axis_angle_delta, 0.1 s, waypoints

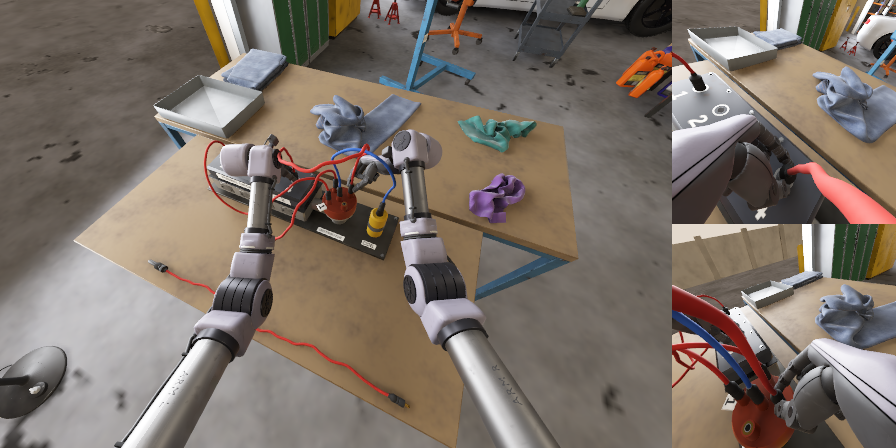R 682 -53 164, -36 59 -72, 92 33 -20, 1, tips 11 35 123, 21 57 125, 5 45 63, -12 43 56, -28 40 51. L 742 138 150, 12 -67 -73, -79 -51 34, 3, tips 5 -33 123, 21 -57 126, 5 -45 63, -12 -43 56, -28 -40 51. Base. Head 0 59. Camera 227 0 697, 51 0 -86, 0 -100 0

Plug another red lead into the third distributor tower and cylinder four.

right position: 0.2 0.0 0.0; rotation: 0.98 0.08 0.17 0.7; gripper: 0.2; thumb: 0.0 -0.1 0.0; index: 0.0 0.1 0.0; middle: 0.0 -0.1 0.1; ring: 0.0 0.0 0.0; little: 0.0 0.0 0.0
left position: 0.2 0.0 0.0; rotation: -0.89 -0.24 -0.39 1.5; gripper: 1.7; thumb: 0.9 1.1 0.1; index: 0.1 -1.4 0.0; middle: 0.0 0.1 1.2; ring: 0.0 0.2 0.8; little: 0.1 0.3 0.7
base: 0.0 0.0 0.0
head: 0.2 0.0
